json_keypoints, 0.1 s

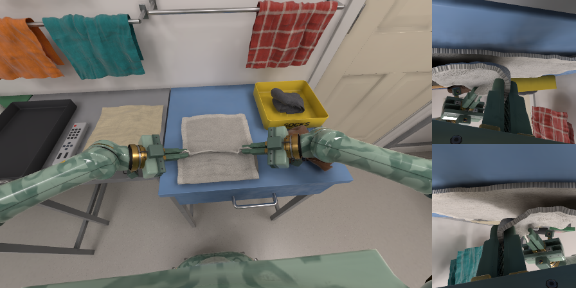R 446 -127 845, 31 81 -49, -94 21 -26, 3. L 449 72 842, 31 -81 -49, 94 20 27, 3. Base. Head -5 55. Camera 172 -6 1281, 57 -5 -82, -9 -100 0
{"right": {"points": [407.9, -224.4, 903.3, 456.5, -129.1, 847.6, 434.9, -124.4, 841.5]}, "left": {"points": [411.8, 169.6, 901.2, 459.8, 74.2, 845.2, 438.3, 69.7, 839.1]}, "base": [0.0, 0.0, 0.000], "head": [-0.087, 0.961]}

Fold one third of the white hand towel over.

{"right": {"points": [419.8, -225.0, 896.8, 465.6, -130.6, 837.7, 446.6, -126.4, 833.0]}, "left": {"points": [424.3, 169.0, 895.6, 469.3, 74.9, 835.3, 450.3, 70.9, 830.7]}}
